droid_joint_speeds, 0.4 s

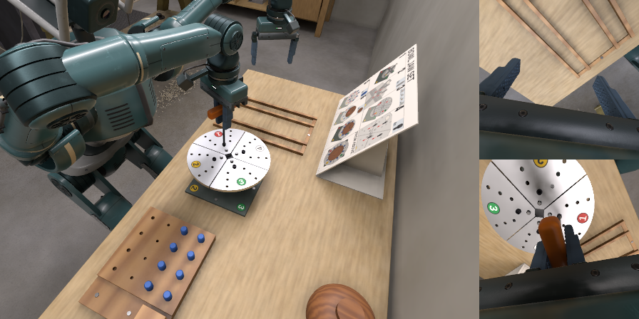R joints 134 10 -106 93 -47 82 10, 370 25 191, 0 1 -100, -91 43 0, 17. L joints 149 65 -125 105 -63 104 158, 381 349 203, 0 1 -100, -84 -54 -1, 106. Torso joints 256. Base. Camera 592 -429 617, -24 62 -75, 91 41 5

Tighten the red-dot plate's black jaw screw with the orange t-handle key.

[0.34, -0.14, -0.39, -0.01, 0.40, -0.24, 1.77, 1.00, 0.00, 0.00, 0.00, 0.00, 0.00, 0.00, 0.00, 0.03, -0.001, 0.000, 0.000, 0.000]
